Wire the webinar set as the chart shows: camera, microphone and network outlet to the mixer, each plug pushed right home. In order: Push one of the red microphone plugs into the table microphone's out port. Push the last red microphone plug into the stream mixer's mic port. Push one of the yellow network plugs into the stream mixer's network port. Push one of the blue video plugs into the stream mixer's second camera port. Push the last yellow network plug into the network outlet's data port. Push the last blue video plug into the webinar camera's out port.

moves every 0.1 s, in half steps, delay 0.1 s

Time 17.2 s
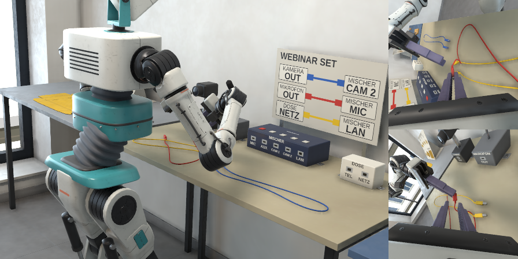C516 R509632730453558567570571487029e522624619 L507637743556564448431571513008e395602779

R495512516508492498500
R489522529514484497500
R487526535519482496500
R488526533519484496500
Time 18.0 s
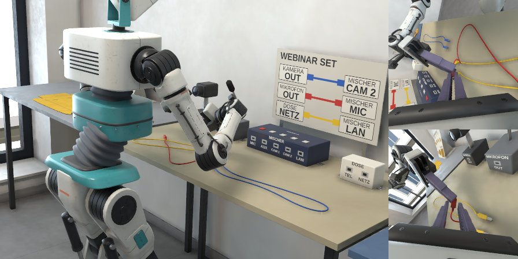C516 R506639740445550567572569508029e519626626 L507637743556564448431571513008e395602779

hold
R500500500500500500471
hold
hold
hold
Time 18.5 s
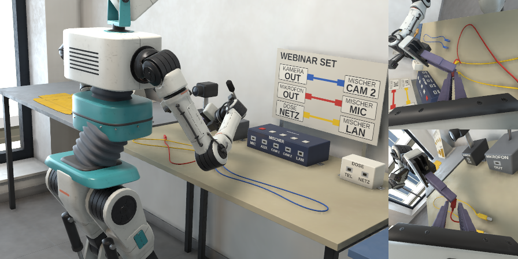C516 R506639740446550568572569508019e519626626 L507637743556564448431571513008e395602779

hold
hold
L500500500500500500514
L500500500500500500510
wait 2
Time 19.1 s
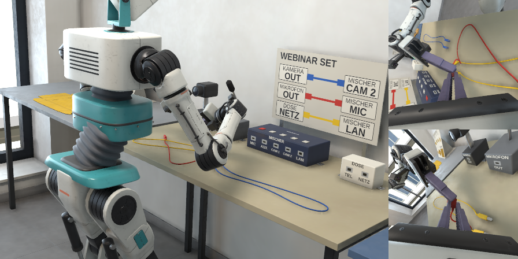C516 R506639740446550568572569508015e519626626 L507637744556565448430571513018e395602779

L497498501
L486484515
R501502503498502499500 L471470531
R507506514494510491500 L455468545
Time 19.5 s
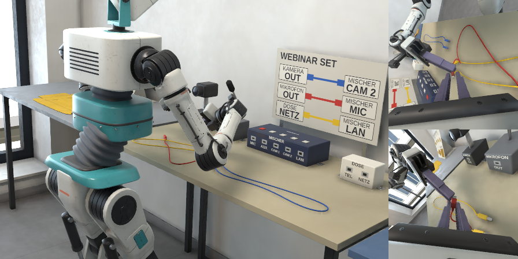C516 R506639740446550568572569507015e519626626 L505635746556565448431571513018e394602780

R515510529487520482500 L444472550
R521512535485526479500 L439476551
R521510535485528479500 L439478551
R522510533485526479500 L440478549
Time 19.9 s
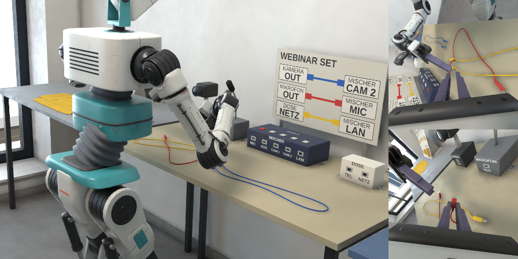C516 R509642746463562569580559490015e520626629 L493629757556565448431571513018e383596782

R523512531485526479500 L441476552
R523510531487526480500 L441476552
R520508532487526480500 L444478547
R521510530485526479500 L464486530
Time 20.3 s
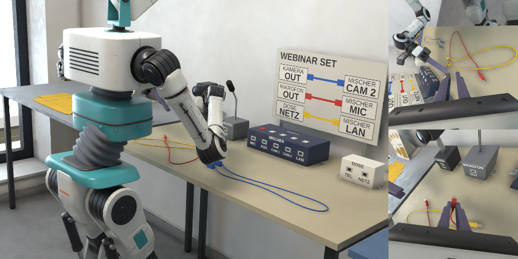C516 R514644753488573567584544467015e519625638 L479623768557564448431571513018e371589782

R521510530485526479500
R522508528485526479500
R522506528485526479500e505474563
R519506529485526479500e527456562
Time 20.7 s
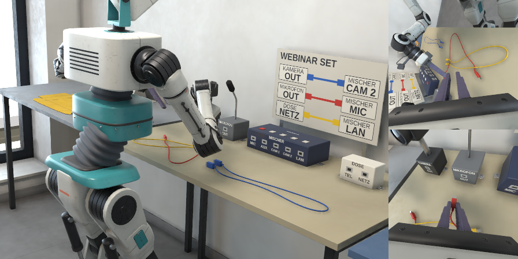C516 R519646760513581558581525447015e517624651 L477622771556564448431571513018e368587782

R519508529487526480500e537440564
R523508527486524481500e530436564
R525508528487522482500e514442564
R525510528491516487500e504452553
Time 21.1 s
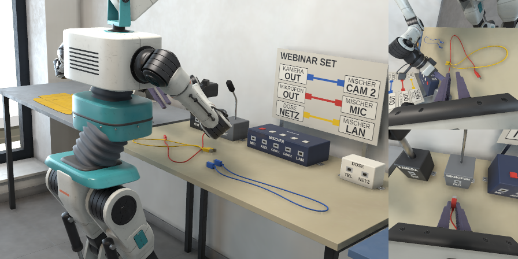C516 R524648766536582544571506430015e523612666 L477622771556565448431571513018e368587782

R524510525495510492500e502462537
R521508518498506496500e504474524
R519508515e506480513
R515504517e510478511
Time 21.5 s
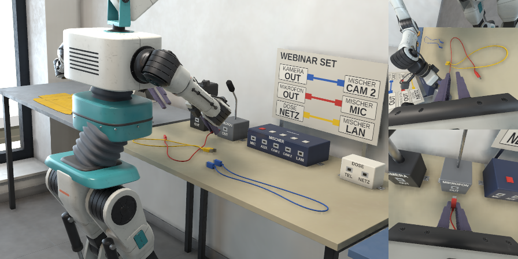C516 R529650771544582537566499425015e524603675 L477622770556565448431571513018e368587782

R517500518e511474512
R512500510e507484507
hold
hold
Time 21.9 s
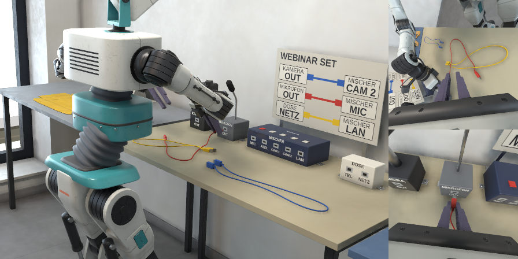C516 R532651774544582538566500425015e525598677 L477622771556564448431571513018e368587782

hold
R503500507499500502500
R507500512e504484509
R508500510e506480509
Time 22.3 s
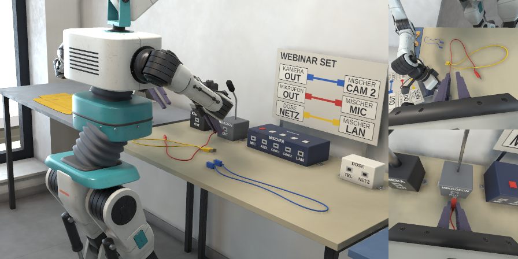C516 R532651775543582537566500425015e525598677 L477622770556564448431571513018e368587782

R509500508e507484504
R508500505e507484504
R507500507e504486505
R509498508e504486505
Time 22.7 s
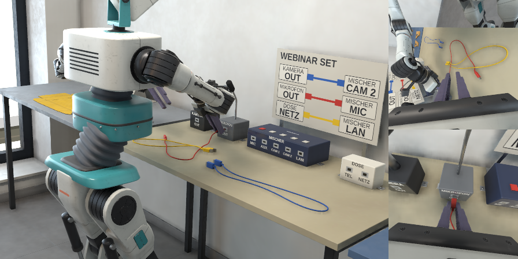C516 R534651776543582538566500425015e527594679 L477622770556564448431571513018e368587782

R511500509e504486505
R512500510e503484507
R514500511e501486506
R517500514e501486506
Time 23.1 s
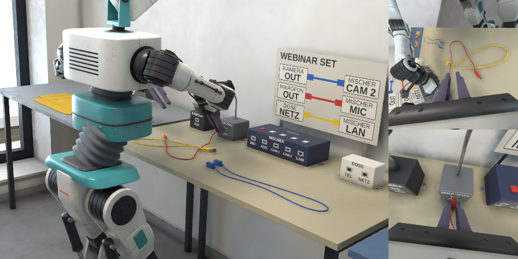C516 R535650777542583537566500425015e527591680 L476622770556564448431571513018e368587782

R519500515e503486507
R516500512
hold
hold
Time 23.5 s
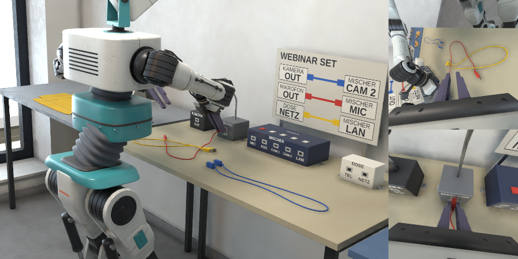C516 R535650778542583536566500425015e527589682 L476622770556564448431571513018e368588782

hold
R508500505
R503500502504498498515
R502500501503500499514
R502500501501500498500
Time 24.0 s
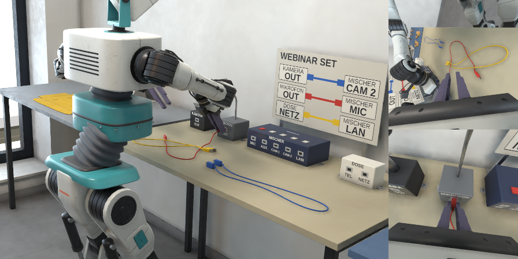C516 R536651778542583537566500425015e528589681 L477622771556564448431571513018e368588782

hold
hold
hold
R497496498 L500502500499498502500
R487476487502500501500 L498508499497486508500
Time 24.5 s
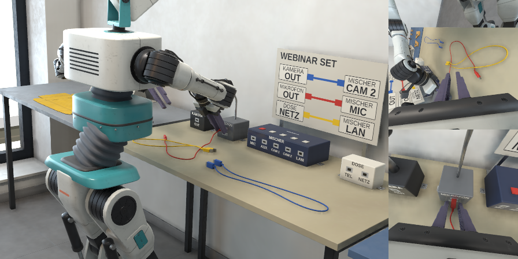C516 R536650778543582538566500425029e528589681 L477622771556564448431571513018e368588782

R476456475501498503500 L498514499496476514500
R474456462503494507500 L497516498496470517500
R477468454506490513500 L497518498495468518500
R482482443508486517500 L497518498494468517500
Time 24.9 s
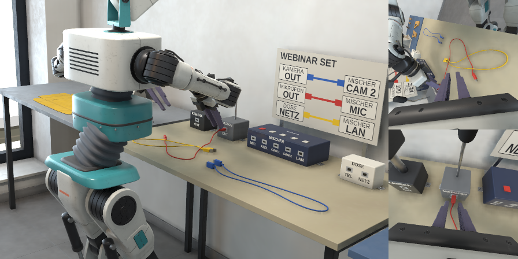C516 R531643773540582540568503427029e533587676 L476625770558569456423564500018e365586781

R482490436510480521500 L498516499494470517500
R484492433511478524500 L496518500495470518500
R485494431512478526500 L494518498495470518500
R483494430512478526500 L494516498495470518500
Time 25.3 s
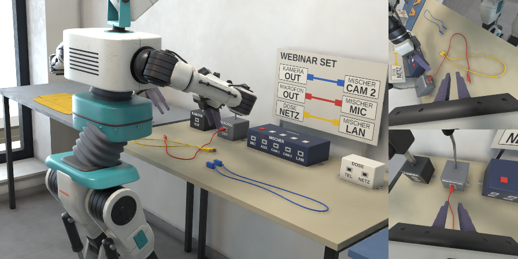C516 R527639759521583551576519437029e544590657 L475629770557575466418552478018e363584781

R481492429511478524500 L497518498495468518500
R481490429513478525500 L497518498496468517500
R483490430512478526500 L494518498496470517500
R483490430512476526500 L492516497494470517500
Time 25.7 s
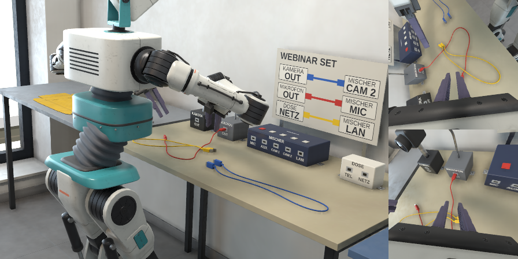C516 R524637744497580560579539453029e550591632 L474633770553582477419540456018e364583782

R481490429513476525500 L494516498494468517500
R483490427513478525500 L492518497495468518500
R484488428513478525500 L493518496495470518500
R485488434512480522500 L493518496495470518500
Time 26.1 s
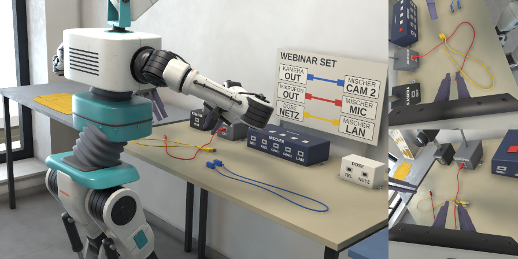C516 R520635728472571565577557471029e549587610 L473637769546587485428527437018e367585782

R489490443510482521500 L492518497495470518500
R492492457506486516500 L492516497495470518500
R494494472505490510500 L492516497495468518500
R496498488 L492518495495468518500
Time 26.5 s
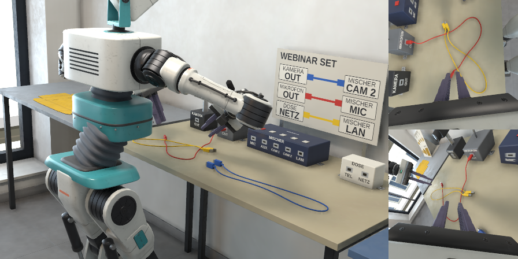C516 R517632715454560565570569485029e546583597 L471640768536593491441515420018e373588783

L492518495495470518500
L493518496494470517500
R500500500 L493518496495472516500
L493520496496478514500
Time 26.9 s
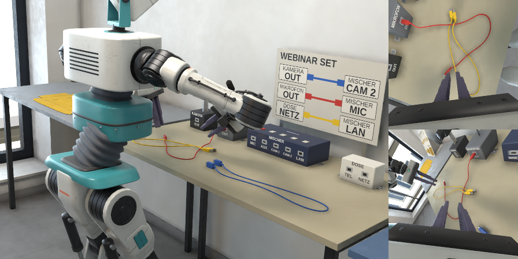C516 R517632713451559565569571488029e546583595 L469645767525597494461505408018e380591784

L495524497498482511500
L497524498498490506500
L498518499499496502500
L500508500
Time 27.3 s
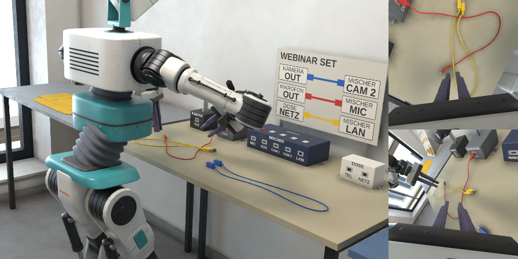C516 R517632713451559565569571488029e546583595 L468649766517598495474500404018e383594783

L500502500
hold
hold
L499514497502500501500
L499528497
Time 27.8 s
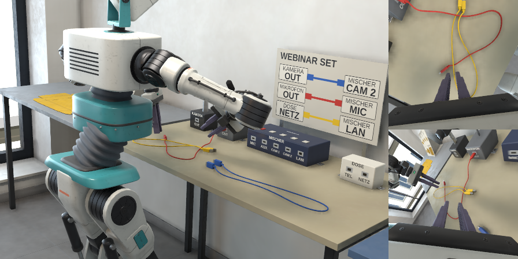C516 R517632713451559565569571488029e546583595 L468651766517598495474500403018e383594783

L499532497
L498530499
L500522500
L500512500
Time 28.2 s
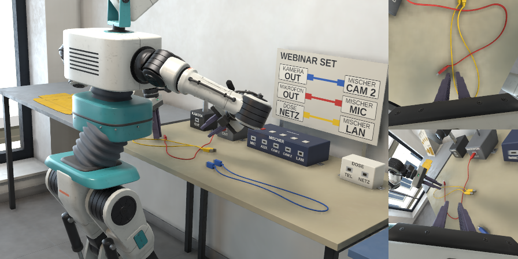C516 R517632713451559565569571488029e546583595 L468657766517599496474500403018e383597782

L500506500
hold
hold
L500500500500500500482
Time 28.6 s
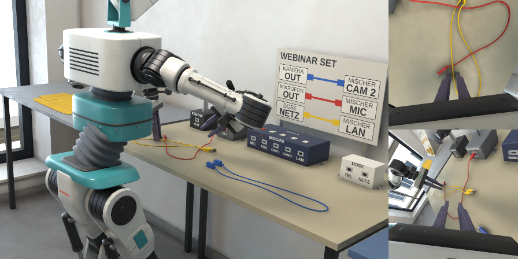C516 R517632713451559565569571488029e546583595 L468659766517598496474500403018e383597781

hold
hold
hold
L500496500
L497476508
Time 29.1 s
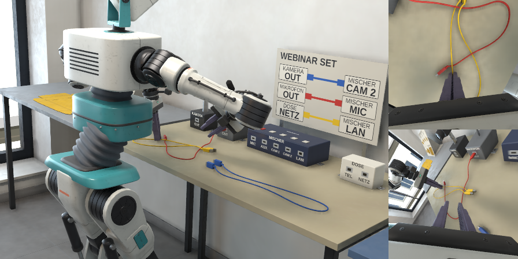C516 R517632713451559565569571488029e546583595 L468659766517598496474500403003e383597781

L496454517
L494450527
L496458536
L497470546
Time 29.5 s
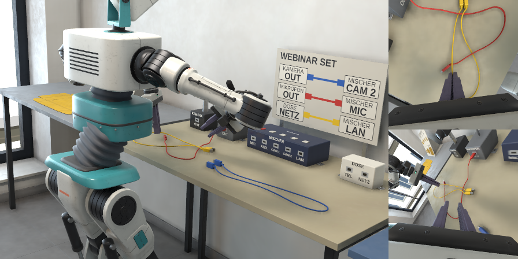C516 R517632713451559565569571488029e546583595 L467651769517598496474501403003e382594783

L499482554
L507492556
L512500555
L518512550502500501500
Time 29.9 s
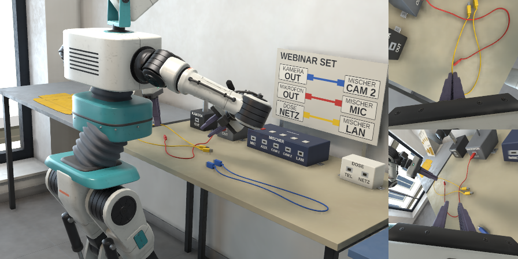C516 R517632713451559565569571488029e546583595 L467646781517598495474500403003e382590785

L521520545
L519526533
L515528521
L507524512
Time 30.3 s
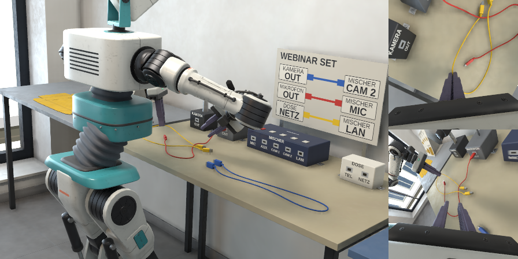C516 R517632713451559565569571488029e546583595 L472650790516599495474500403003e386591785

L503518502
L501510498
L500504500
hold
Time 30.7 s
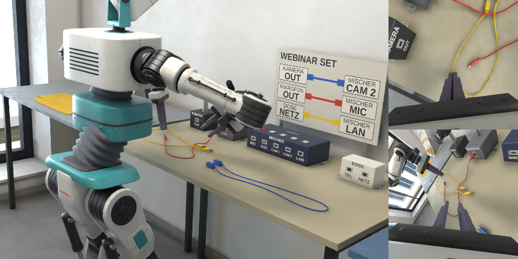C516 R517632713451559565569571488029e546583595 L473654791516599496474501403003e387593784

hold
L496506507
L490514512
L489518514
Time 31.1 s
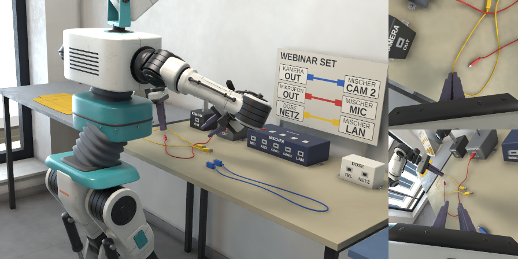C516 R517632713451559565569571488029e546583595 L472655793516599496474501403003e387593784

L491514513500500500515
L495508508
L498504503
hold
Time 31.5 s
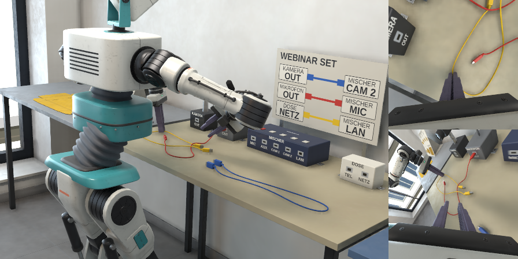C516 R517632713451559565569571488029e546583595 L470658795516599496474500403004e386593784

hold
hold
L500496500
L501476498498502499500
L502458494498506499509
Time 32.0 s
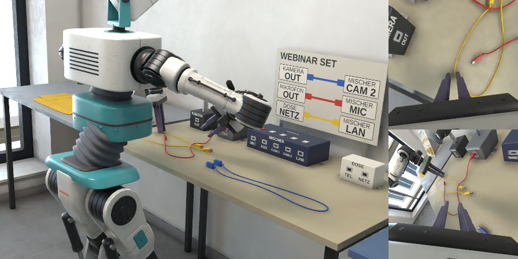C516 R517632713451559565569571488029e546583595 L470658795516599496474500403018e385593784

L502462489497516498500
L504474486495524497500
L505484482494528494500
L507488478494532494500
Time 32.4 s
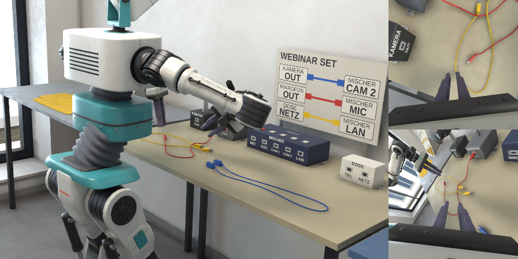C516 R517632713451559565569571488029e546583595 L471650793517598492463499407026e385590785

L506492475493534496500
L506494475492536495500
L505494477493536493500
L505492477494534494500
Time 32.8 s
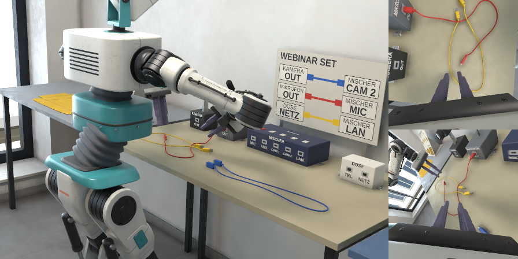C516 R517632713451559565569571488029e546583595 L472648788518597482441496420027e386590785

L505492477493534496500
L503494476493534496500
L505492477494534494500
L505492477493534493500
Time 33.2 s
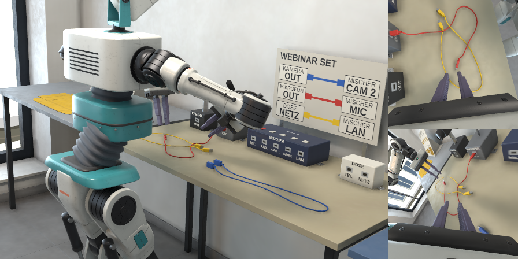C516 R517632713451559565569571488029e546583595 L473647782517595473421496439027e389590786

L503492476493534493500
L502494478493534496500
L502502482495528497500
L501508487496522495500
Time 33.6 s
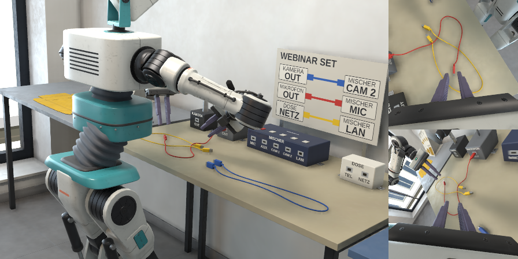C516 R517632713451559565569571488029e546583595 L474645777513592464408498462027e393591786

L501510491497514498500
L500512496
L501508498500502500500
hold
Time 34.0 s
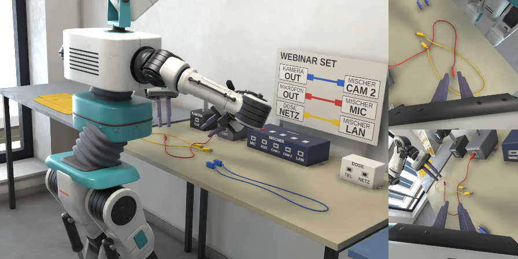C516 R517632713451559565569571488029e546583595 L474647775510591460404499472027e395592785

hold
L500518500501500498500
L500538500502500497500
L499542502
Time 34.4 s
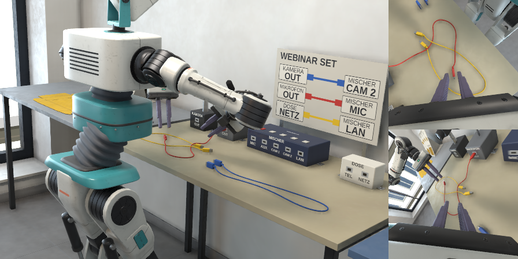C516 R517632713451559565569571488029e546583595 L474649775511591461404500473027e394592785

L501536503501500498500
L501526498
L501516498
hold
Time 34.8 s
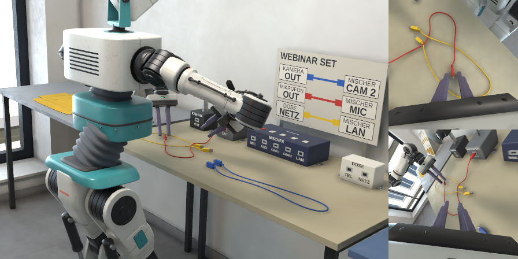C516 R517632713451559565569571488029e546583595 L474657775512591461404501473027e394595784

hold
L499500502500500500473
hold
L500500500
